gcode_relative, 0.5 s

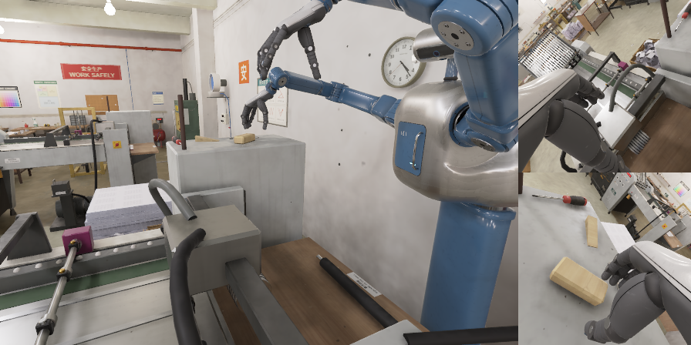R 742 -505 1566, 0 0 -100, 88 -48 0, 88, tips 22 12 177, 30 122 178, 6 122 178, -18 122 173, -39 127 155. L 651 120 1787, 0 0 -100, -100 0 0, 136, tips 21 16 175, 30 -148 177, 6 -149 178, -18 -150 173, -40 -147 146. Camera 785 1017 1725, -4 -96 -27, -100 4 -1

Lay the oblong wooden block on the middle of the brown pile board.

T1 G91 G1 X43.7 Y15.2 Z-7.5 A0.0 B0.0 C0.0 S88.4
T2 G91 G1 X0.5 Y0.1 Z-0.2
